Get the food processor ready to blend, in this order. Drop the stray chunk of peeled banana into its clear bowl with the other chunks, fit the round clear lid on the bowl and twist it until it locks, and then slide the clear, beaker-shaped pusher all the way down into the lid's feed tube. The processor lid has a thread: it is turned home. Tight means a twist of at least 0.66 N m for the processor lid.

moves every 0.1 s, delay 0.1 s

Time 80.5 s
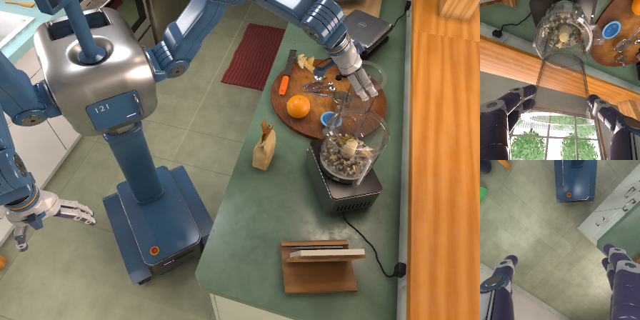C555 R401679330500600500588500548126t500425646i512574647m488574647e360606405 L583651422563578505489502599079t500551645i512457647m488454646e490615485

L497505504
L497506504
L498505504
L498504504
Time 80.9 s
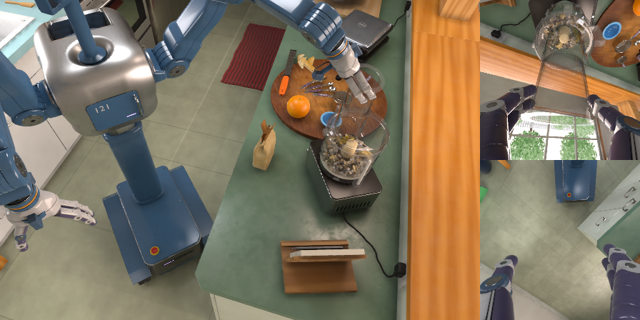C555 R401679330500600500588500548126t500425646i512574647m488574647e360606405 L583654422563578505489502599079t500551645i512457647m488454646e491615485

hold
L498501504
hold
hold
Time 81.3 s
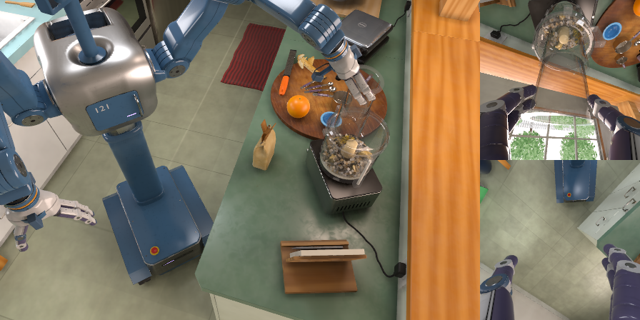C555 R401679330500600500588500548126t500425646i512574647m488574647e360606405 L583655422563578505489502599079t500551645i512457647m488454646e491615486

hold
L498503504t500481499i500514499m500519499
L498508504t500486500i500511500m500516500
L498513504t500490500i500508500m500513500
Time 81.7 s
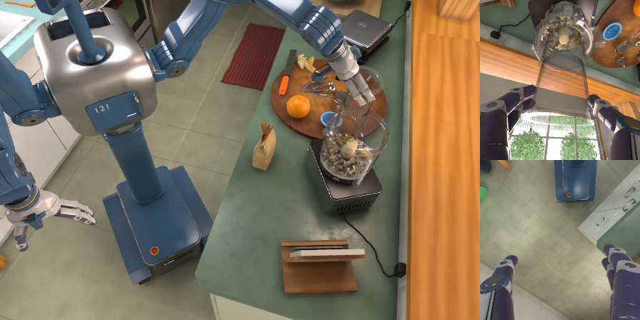C555 R401679330500600500588500548126t500425646i512574647m488574647e360606405 L583656422563578505489502599079t500552645i512457647m488454646e491615486

L498516504t500492501i500506500m500511501
L497517504t500494501i500505500m500509501
L497517504t500494501i500504500
L497514504t500495500i500503500m500507500
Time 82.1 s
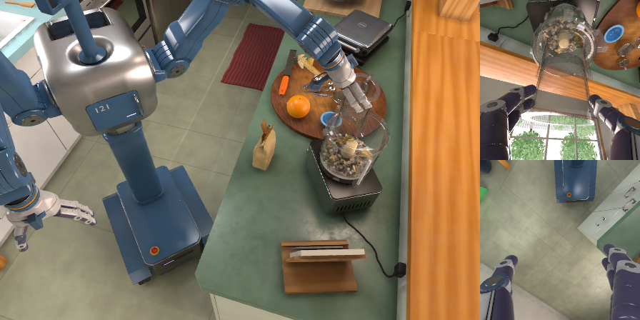C555 R401679330500600500588500548126t500425646i512574647m488574647e360606405 L582663422563578505489502599081t500553645i512457647m488454647e493616488

L498510505t500496500i500502500m500505500
L498505504t500498500i500501500m500502500
Lt500501500i500499500m500499500
Lt500503500i500497500m500497500
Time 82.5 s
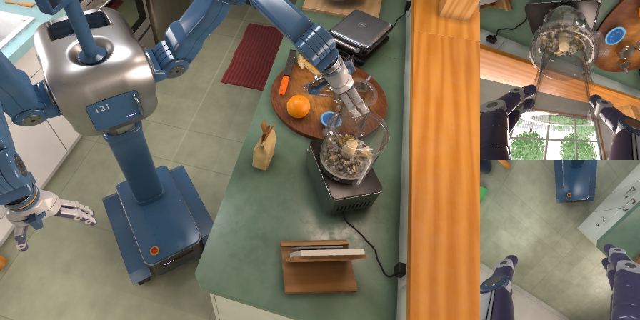C555 R401679330500600500588500548126t500425646i512574647m488574647e360606405 L582666422563578505489502599083t500555645i512456647m488453647e494617488

Lt500505500i500495500m500495500
Lt500510500i500486500m500488500
Lt500509500m500488500
Lt500505500m500493499
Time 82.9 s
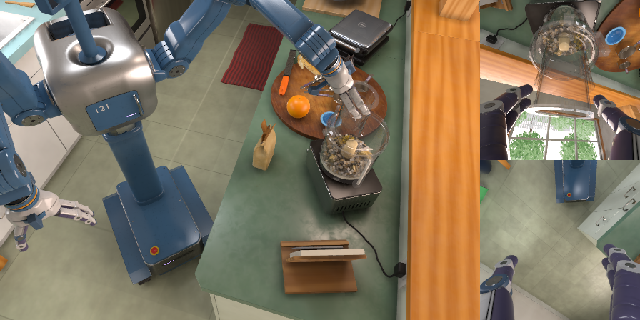C555 R401679330500600500588500548126t500425646i512574647m488574647e360606405 L582666422563578505490502599103t500564645i512445647m488442647e494617488

Lt500499500m500499499
Lt500495501m500501500
L498500505t500495500
L498504506t500497500
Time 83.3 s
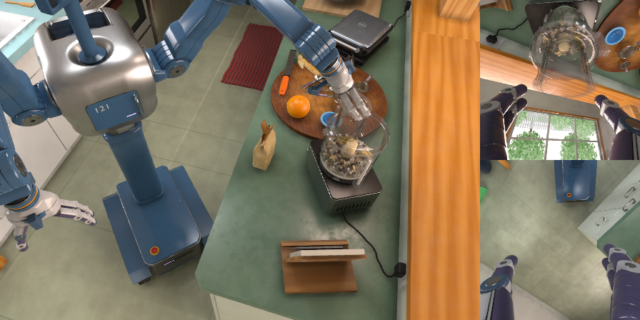C555 R401679330500600500588500548126t500425646i512574647m488574647e360606405 L582666422563578505490502599102t500561646i512442647m488441646e494617488

L498508507m500501500
L498511506
L498510505
L498507505501500501500
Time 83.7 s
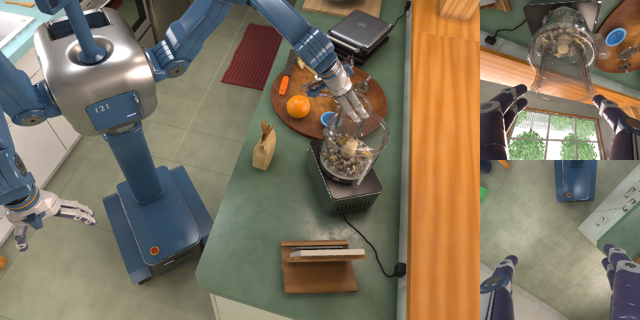C555 R401679330500600500588500548126t500425646i512574647m488574647e360606405 L582669422563578505490502599101t500560645i512442647m488442647e495618490

hold
hold
Lt500498501
hold
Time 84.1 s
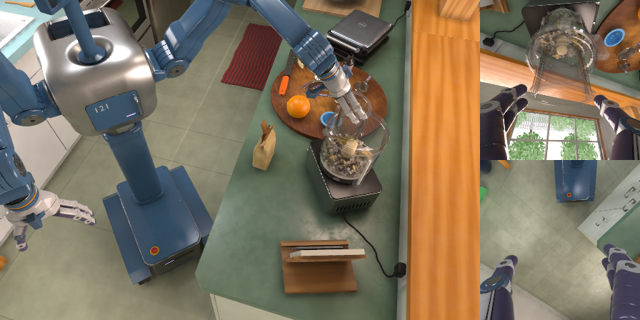C555 R401679330500600500588500548126t500425646i512574647m488574647e360606405 L582670423562578506490501599102t500561645i512442647m488442647e495618489

R499499502 Lt500507501i500491500m500491500
Lt500510501i500487500m500488500
Lt500511500
Lt500505499
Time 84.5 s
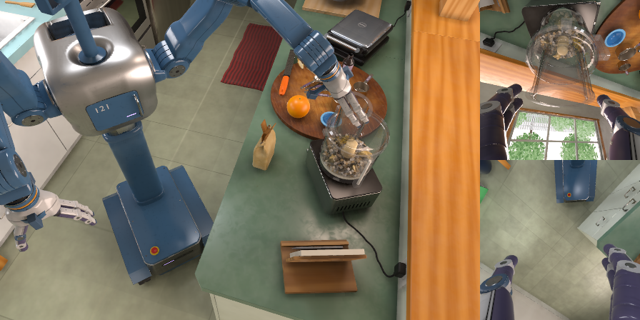C555 R401679330500600500588500548126t500425646i512574647m488574647e360606405 L582670422562578506490501599123t500570646i512430647m488431646e495618490

hold
hold
L499497504
L499490504
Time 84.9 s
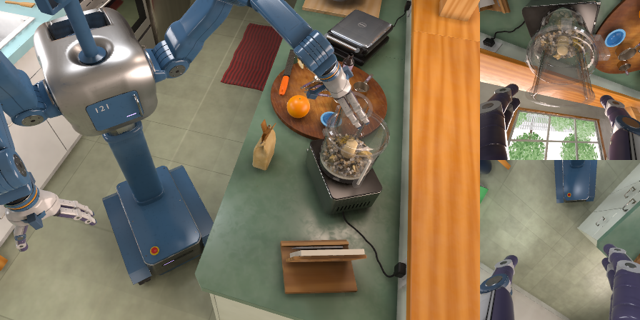C555 R401679330500600500588500548126t500425646i512574647m488574647e360606405 L582670422562578505490501599125t500572645i512429647m488430646e495618489

L498482505
L496472505
L494463504
L490458504
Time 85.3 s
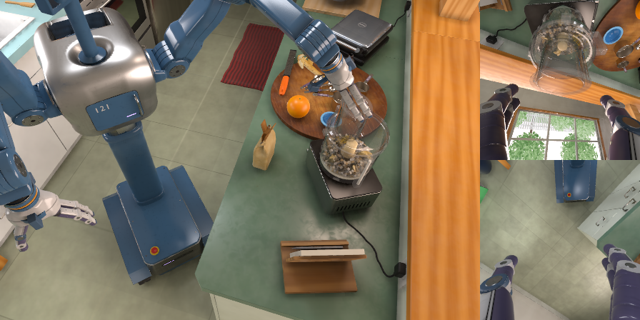C555 R401679330500600500588500548126t500425646i512574647m488574647e360606405 L582660423562578506490501599125t500572645i512429647m488430646e492616488

L488458503
L489467503
L492478504
L496490504
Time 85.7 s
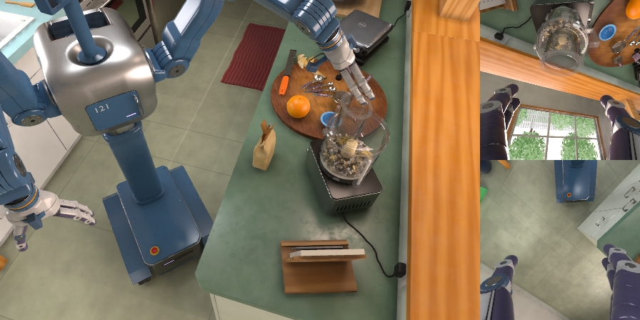C555 R400679330500600500588500548126t500425646i512574647m488574647e360606405 L578646422562578506490501599125t500572645i512429647m488430646e487612485

hold
L499500504
hold
hold
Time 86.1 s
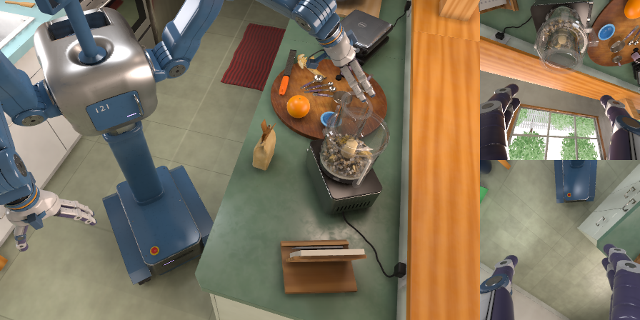C555 R401679330500600500588500548126t500425646i512574647m488574647e360606405 L578645423562578506490501599125t500572645i512429647m488430646e487612485

hold
hold
L498501504
hold
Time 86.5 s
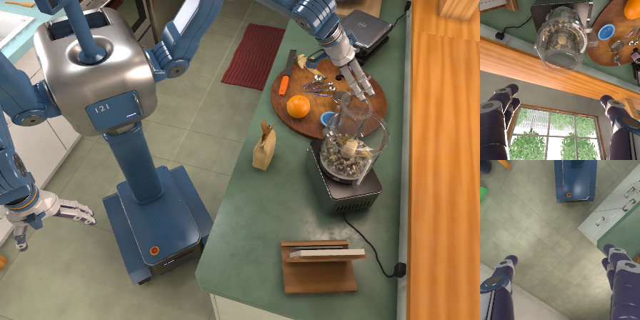C555 R401679330500600500588500548126t500425646i512574647m488574647e360606405 L578645423562578506490501599125t500572645i512429647m488430646e487612485

L498500504
hold
hold
hold
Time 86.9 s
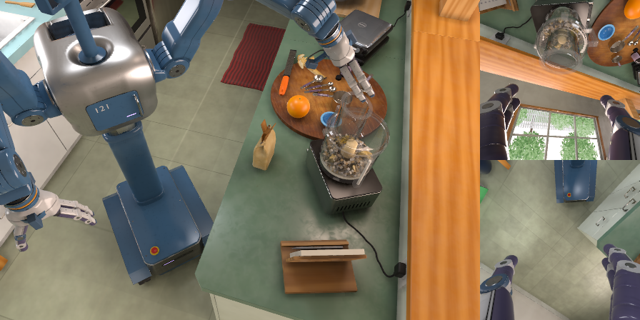C555 R401679330500600500588500548126t500425646i512574647m488574647e360606405 L577645423562578506490501599125t500572645i512429647m488430646e487612485

hold
hold
hold
hold
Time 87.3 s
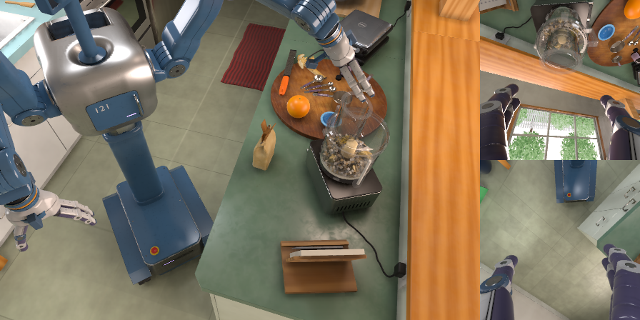C555 R401679330500600500588500548126t500425646i512574647m488574647e360606405 L577645423562578506490501599125t500572645i512429647m488430646e487612485

hold
hold
hold
hold
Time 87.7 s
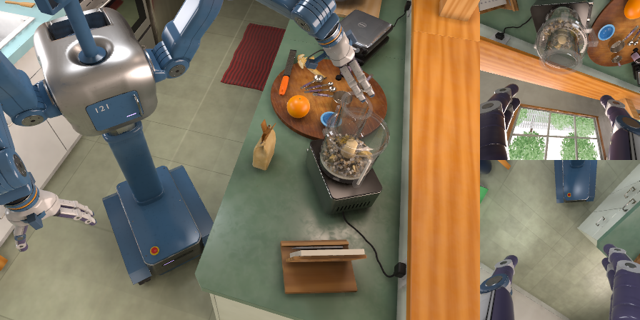C555 R401679330500600500588500548126t500425646i512574647m488574647e360606405 L577645423562578506490501599125t500572645i512429647m488430646e486612485

hold
hold
hold
hold
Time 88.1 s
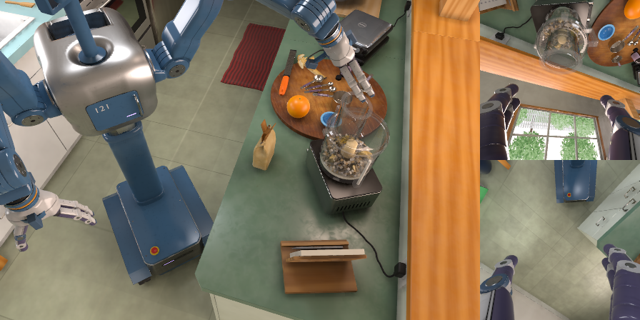C555 R401679330500600500588500548126t500425646i512574647m488574647e360606405 L577645423562578506490501599125t500572645i512429647m488430646e486612485

hold
hold
hold
hold
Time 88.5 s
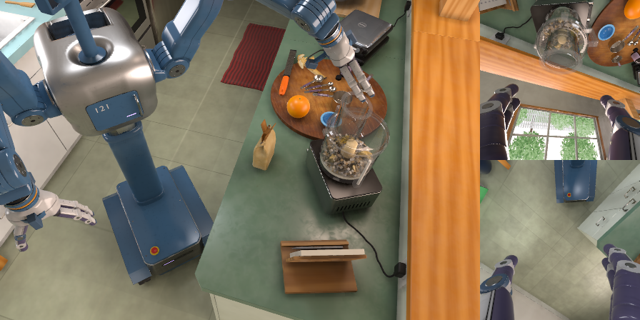C555 R401679330500600500588500548126t500425646i512574647m488574647e360606405 L577645423562578506490501599125t500572645i512429647m488430646e486612485

hold
hold
hold
hold
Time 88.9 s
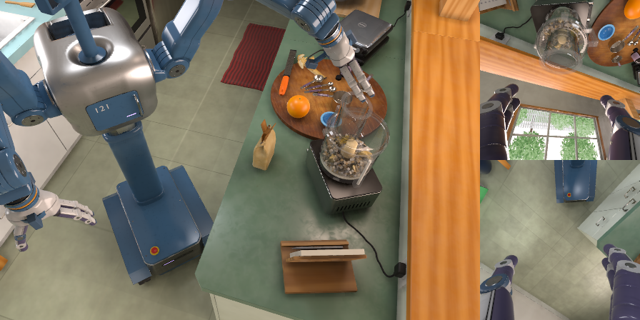C555 R401679330500600500588500548126t500425646i512574647m488574647e360606405 L577645423562578506490501599125t500572645i512429647m488430646e487612485

hold
hold
hold
hold
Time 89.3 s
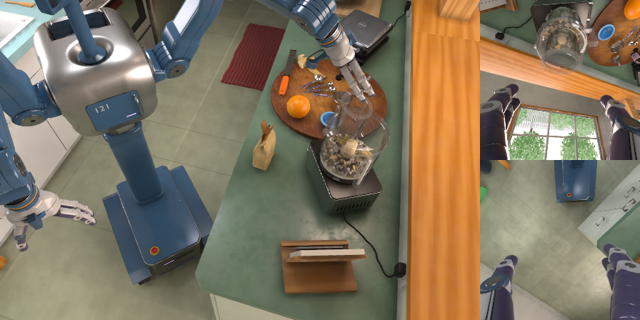C555 R401679330500600500588500548126t500425646i512574647m488574647e360606405 L577645423562578506490501599125t500572645i512429647m488430646e487612485

hold
hold
hold
hold
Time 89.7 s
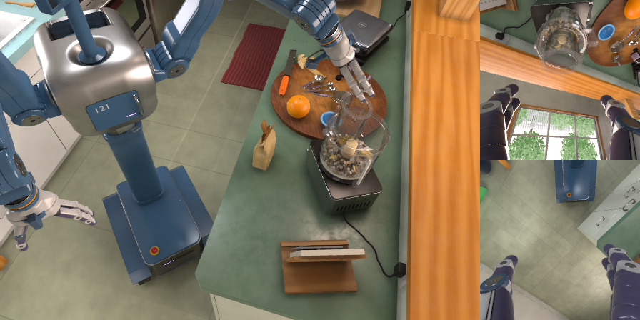C555 R401679330500600500588500548126t500425646i512574647m488574647e360606405 L577645423562578506490501599125t500572645i512429647m488430646e487612485

hold
hold
hold
hold
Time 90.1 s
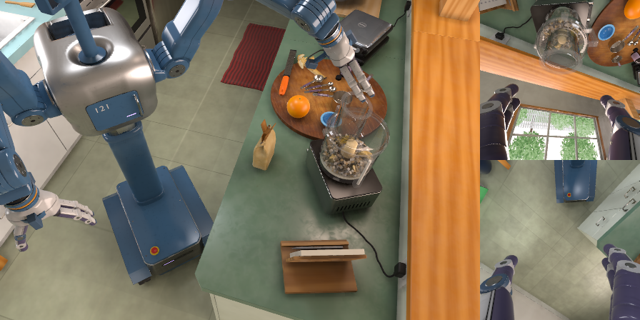C555 R401679330500600500588500548126t500425646i512574647m488574647e360606405 L577645423562578506490501599125t500572645i512429647m488430646e487612485

hold
hold
hold
hold
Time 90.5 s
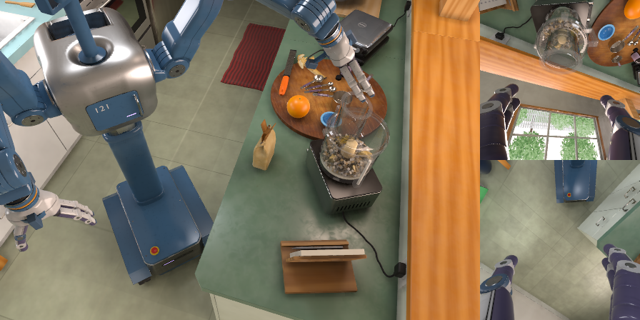C555 R401679330500600500588500548126t500425646i512574647m488574647e360606405 L577645423562578506490501599125t500572645i512429647m488430646e486612485

hold
hold
hold
hold
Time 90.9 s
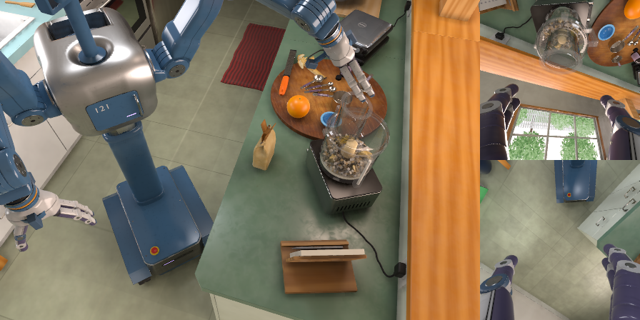C555 R401679330500600500588500548126t500425646i512574647m488574647e360606405 L577645423562578506490501599125t500572645i512429647m488430646e487612485

hold
hold
hold
hold
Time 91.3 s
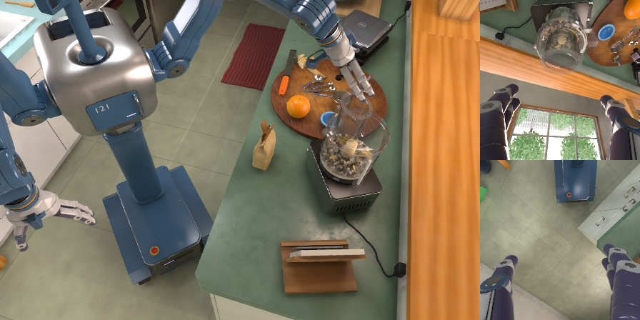C555 R401679330500600500588500548126t500425646i512574647m488574647e360606405 L577645423562578506490501599125t500572645i512429647m488430646e487612485

hold
hold
hold
hold
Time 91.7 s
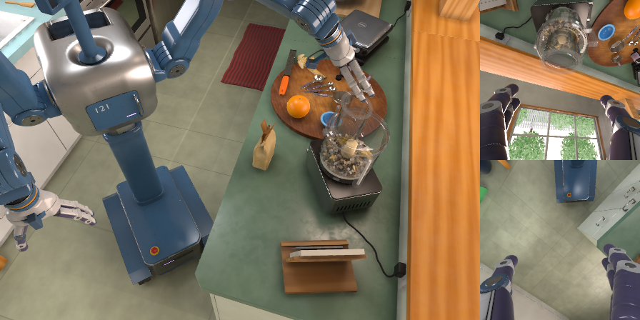C555 R401679330500600500588500548126t500425646i512574647m488574647e360606405 L577645423562578506490501599125t500572645i512429647m488430646e487612485

hold
hold
hold
hold
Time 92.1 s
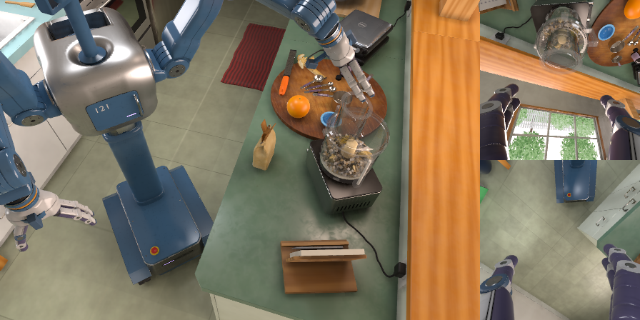C555 R401679330500600500588500548126t500425646i512574647m488574647e360606405 L577645423562578506490501599125t500572645i512429647m488430646e487612485

hold
hold
hold
hold
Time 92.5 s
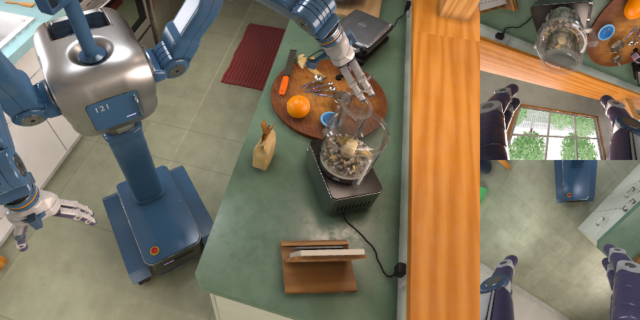C555 R401679330500600500588500548126t500425646i512574647m488574647e360606405 L577645423562578506490501599125t500572645i512429647m488430646e487612485

done
